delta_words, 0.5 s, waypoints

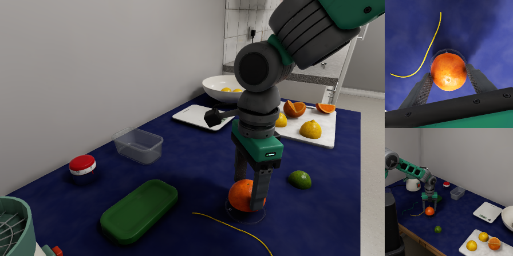R 113 331 335, 1 100 0, -21 0 98, 71. Camera 388, -1 47 88, 100 2 0

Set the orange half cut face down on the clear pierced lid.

R down 32 near 1 tipaway 0 open 15
